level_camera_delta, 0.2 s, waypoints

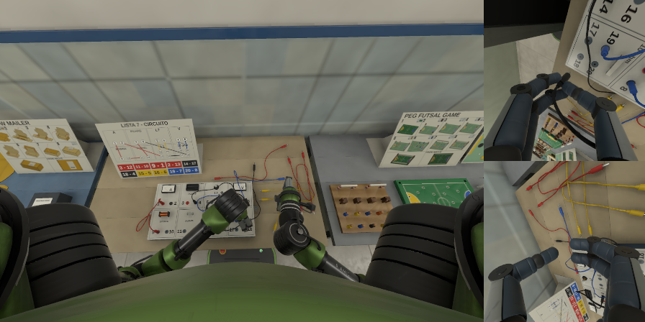R 160 685 229, 8 84 53, -17 54 -83, 15, tips 0 -17 130, 12 15 131, -12 16 131. L 20 761 129, 31 89 -32, -24 40 88, 0, tips 0 5 142, 12 -13 148, -12 0 142. Base. Head 0 62. Camera 905, 0 88 47, 100 0 0

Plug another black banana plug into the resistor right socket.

R508533524486498503499t500500500i500500500m500500500 L498532498501502506500t500478486i500527486m500511494 B500500500
